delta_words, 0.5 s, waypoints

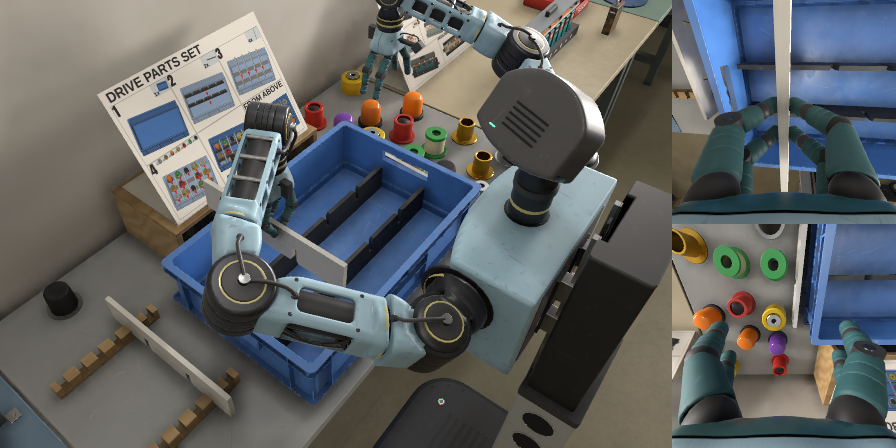R 117 762 1192, 0 100 0, -62 0 -79, 112, tips 19 -66 131, 19 66 131, -19 66 131, -19 -66 131. L -127 783 736, -7 99 -8, 63 10 77, 3, tips 19 10 130, 19 -10 131, -19 -9 131, -19 11 131. Base. Camera 1021, 0 73 68, 100 0 0

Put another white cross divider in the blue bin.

R right 0 tipaway 0t500500500i500500500m500500500r500500500 L right 76 down 21 away 55 tipaway 1 tipright 1 close 3t500481490i500531480m500532479r500469481 B500500500
